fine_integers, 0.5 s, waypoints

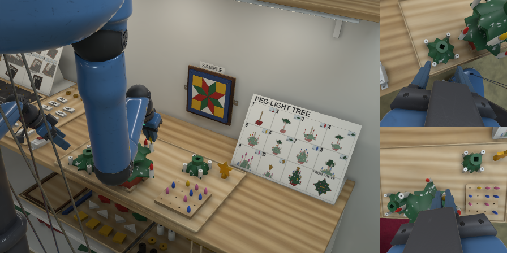R 512 -117 187, 41 0 -91, -1 -100 0, 12. L 408 196 140, 45 -38 -81, -64 -77 0, 62. Base. Camera -604 -678 989, 80 30 -52, 37 -93 4
51182,-11654,18710,-30701,112,-6567,1156,40822,19587,14040,26295,-9530,8611,6223,0,0,0

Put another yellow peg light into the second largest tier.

51214,-11654,17512,-30695,107,-6582,0,40820,19577,14046,26296,-9532,8612,6223,86,27,1
